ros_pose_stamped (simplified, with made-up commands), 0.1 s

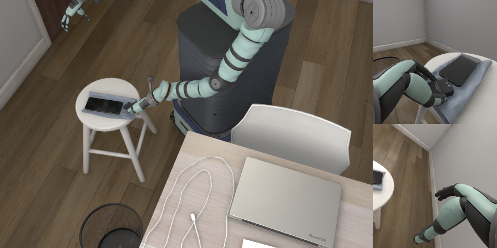R 499 -432 711, -1 0 -100, 100 0 -1, 81, tips 12 -10 103, 18 89 104, 3 90 105. L 474 -91 470, 22 -67 -71, -95 -31 0, 18, tips 11 -18 104, 12 -60 105, 5 -38 52. Camera 868 867 1846, -33 -45 -83, -81 59 0
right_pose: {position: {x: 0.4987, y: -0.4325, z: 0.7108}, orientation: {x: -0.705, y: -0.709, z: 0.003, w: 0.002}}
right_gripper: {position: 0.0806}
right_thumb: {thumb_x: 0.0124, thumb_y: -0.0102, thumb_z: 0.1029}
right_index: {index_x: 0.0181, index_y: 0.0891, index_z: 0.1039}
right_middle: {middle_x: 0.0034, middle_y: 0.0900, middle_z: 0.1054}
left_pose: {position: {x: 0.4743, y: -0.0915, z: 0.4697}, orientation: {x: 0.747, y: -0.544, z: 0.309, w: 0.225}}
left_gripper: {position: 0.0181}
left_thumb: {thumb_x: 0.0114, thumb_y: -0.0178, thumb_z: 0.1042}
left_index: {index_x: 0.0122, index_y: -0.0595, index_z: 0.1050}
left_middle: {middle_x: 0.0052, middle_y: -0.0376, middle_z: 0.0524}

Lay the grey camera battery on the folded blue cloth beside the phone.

right_pose: {position: {x: 0.4986, y: -0.4323, z: 0.7107}, orientation: {x: -0.705, y: -0.709, z: 0.003, w: 0.002}}
right_thumb: {thumb_x: 0.0125, thumb_y: -0.0100, thumb_z: 0.1030}
right_middle: {middle_x: 0.0034, middle_y: 0.0899, middle_z: 0.1046}
left_pose: {position: {x: 0.4742, y: -0.0915, z: 0.4638}, orientation: {x: 0.747, y: -0.543, z: 0.309, w: 0.225}}
left_gripper: {position: 0.0030}
left_thumb: {thumb_x: 0.0132, thumb_y: -0.0379, thumb_z: 0.0991}
left_index: {index_x: 0.0153, index_y: -0.0398, index_z: 0.0990}
left_middle: {middle_x: 0.0052, middle_y: -0.0377, middle_z: 0.0523}
